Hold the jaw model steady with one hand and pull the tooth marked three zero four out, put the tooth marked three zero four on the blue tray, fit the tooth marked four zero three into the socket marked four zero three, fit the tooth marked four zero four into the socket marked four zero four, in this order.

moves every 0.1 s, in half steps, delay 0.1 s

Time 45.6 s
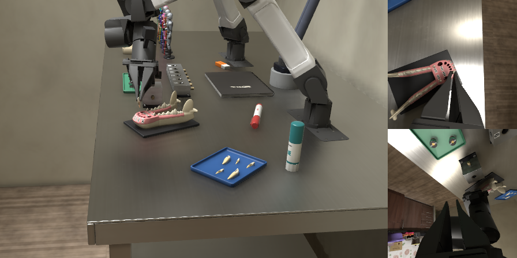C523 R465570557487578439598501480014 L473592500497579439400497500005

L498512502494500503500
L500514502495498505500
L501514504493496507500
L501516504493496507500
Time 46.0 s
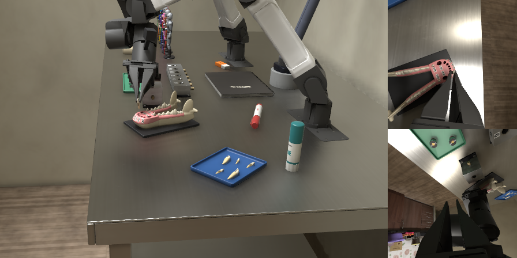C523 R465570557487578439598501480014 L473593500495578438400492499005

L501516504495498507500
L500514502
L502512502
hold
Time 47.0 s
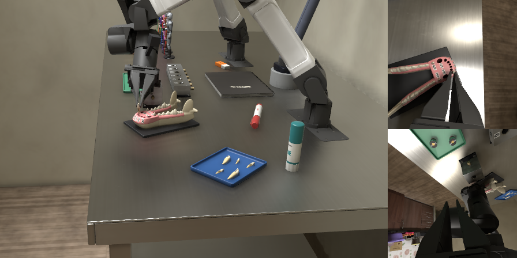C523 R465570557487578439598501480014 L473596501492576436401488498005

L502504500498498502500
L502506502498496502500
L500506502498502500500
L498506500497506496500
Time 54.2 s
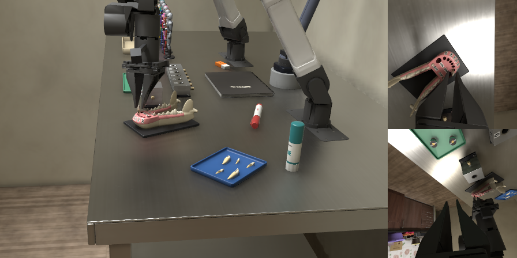C523 R465570557487578439598501480014 L473597500496599484402500522010

L501500496500500500497
hold
L502500498500500500497
hold
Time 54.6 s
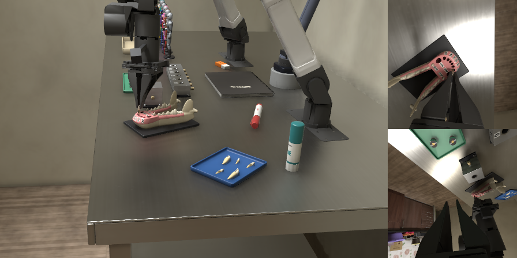C523 R465570557487578439598501480014 L473597500496599484402500522004

hold
L501500496500500500506
hold
hold
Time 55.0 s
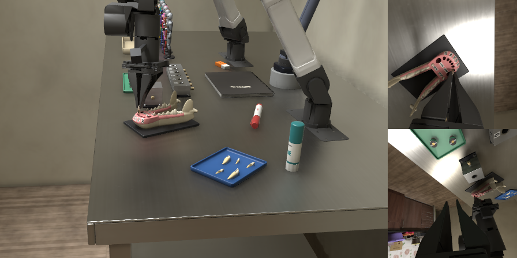C523 R465570557487578439598501480014 L473597500496599484402500522004

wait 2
L501504496510492498500
L501506496518482497500
L499508496521476494500
L499510496521478494500
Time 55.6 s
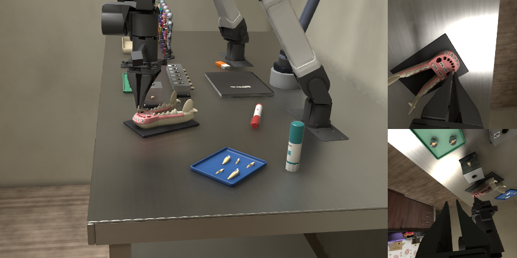C523 R465570557487578439598501480014 L473597499498600493401499513004

L501508496518492499500
L502508498511508504500
L506512497503514506500
L508518499499512506500
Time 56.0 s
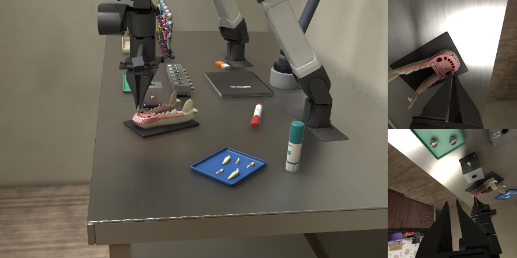C523 R465570557487578439598501480014 L473597499496600500401497514004

L509526503496496499500
L507534507494480491500
L510540500503468485500
L512544500511470484500
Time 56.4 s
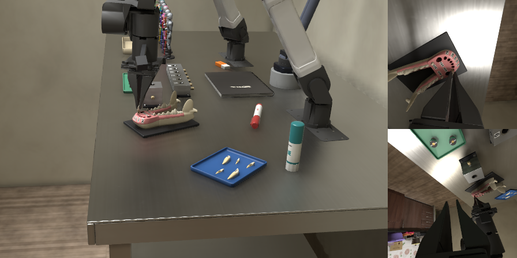C523 R465570557487578439598501480014 L473598499495600497400495505004

L515538503510488490500
L519540505505508495500
L526556510502520487500
L531574515504522475500
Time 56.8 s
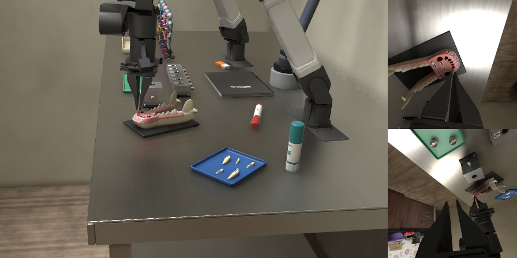C523 R465570557487578439598501480014 L473598500494600498400494506004

L539584511509508468500
L545582512514492465500
L545586514514490465500
L544588517514492465500
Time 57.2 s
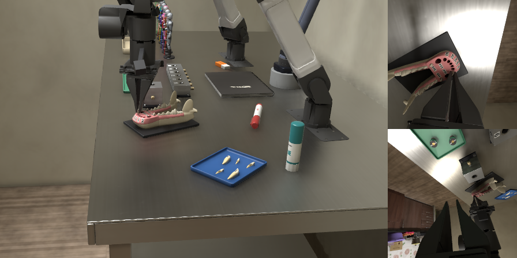C523 R465570557487578439598501480014 L473600500498600498400499507004

L542584517
L539578515513496471500
L535570514510498476500
L530558511509498480500
L524546508507498484500
L517532505506498489500
L511518502503498493500
L504506499502498498500
L500494498500498500500
L495486497498500502500
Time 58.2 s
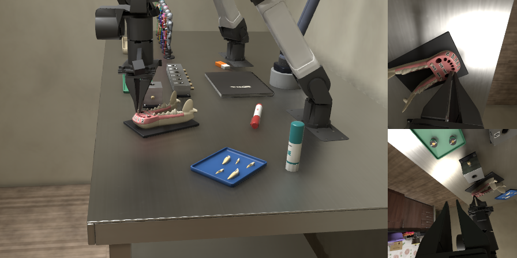C523 R465570557487578439598501480014 L473599500500600498400500507004

L491482496497500505500
L490478492
L490480492497498507500
hold
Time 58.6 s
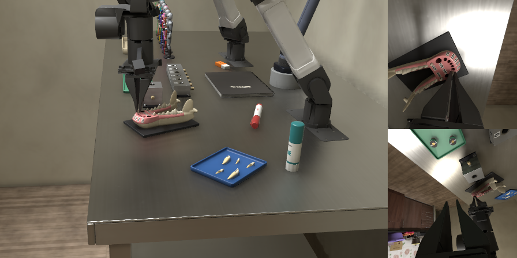C523 R465570557487578439598501480014 L473598499500600497400500507004

hold
L493494497498500502500
L498502498500500500510
L497502496500500500508
hold
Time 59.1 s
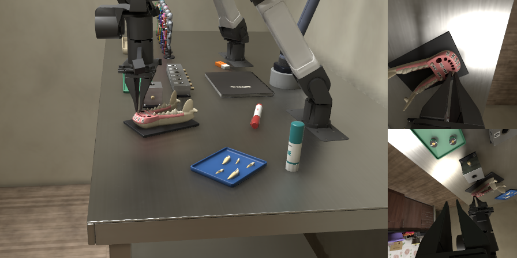C523 R465570557487578439598501480014 L473599499500600498400501507012

hold
L498502498
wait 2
L498496498
L498490498
L499480496500498502500
L499472494500496502500
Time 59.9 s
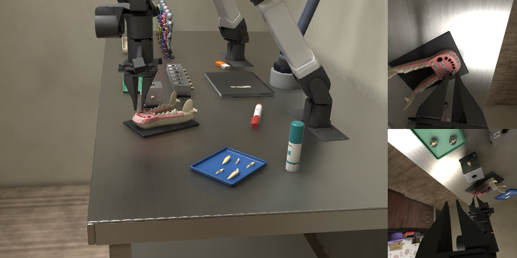C523 R465570557487578439598501480014 L473597499501600498400501506012

L504468489499490504500
L509466484497482509500
L516470477498472513500
L525478471498466513500
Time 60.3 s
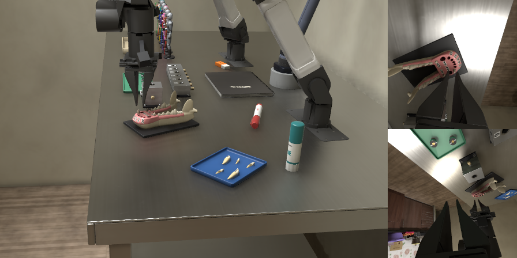C523 R465570557487578439598501480014 L475593497498600497400498496012

L531486466496462513500
L531492466496460513500
L531494466497460515500
L530494464497460517500
